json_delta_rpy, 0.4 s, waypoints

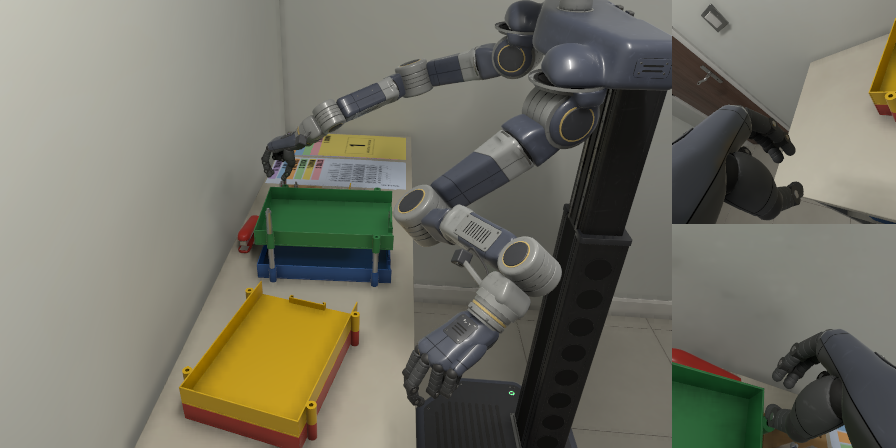R 686 -177 187, 18 -6 -98, 95 -25 19, 24, tips 15 27 124, 24 66 125, 6 67 126, -10 40 66, -21 39 59. L 304 599 222, 14 10 -99, -81 -57 -17, 28, tips 15 -25 124, 24 -68 125, 6 -69 125, -10 -40 66, -22 -39 60. Base. Camera 383 1202 868, 9 -85 -52, -99 -10 0

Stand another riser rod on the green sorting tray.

{"right": {"position": {"x": 14.7, "y": -138.8, "z": -42.6}, "rotation": {"roll": 0.0, "pitch": -0.8, "yaw": 0.0}, "thumb": {"thumb_x": 0.0, "thumb_y": 0.1, "thumb_z": 0.0}, "index": {"index_x": 0.0, "index_y": 0.1, "index_z": 0.0}, "middle": {"middle_x": 0.0, "middle_y": 0.1, "middle_z": 0.0}, "ring": {"ring_x": 0.0, "ring_y": -0.1, "ring_z": -0.6}, "little": {"little_x": 0.2, "little_y": 0.0, "little_z": 0.0}}, "left": {"position": {"x": -0.1, "y": -0.3, "z": 0.0}, "thumb": {"thumb_x": -0.2, "thumb_y": -0.4, "thumb_z": 0.0}, "index": {"index_x": 0.0, "index_y": 0.5, "index_z": 0.0}, "middle": {"middle_x": 0.0, "middle_y": -0.1, "middle_z": 0.0}, "little": {"little_x": 0.1, "little_y": -0.1, "little_z": -0.2}}, "base": {"forward": -0.1, "left": 0.0, "turn_left": 0.0}}
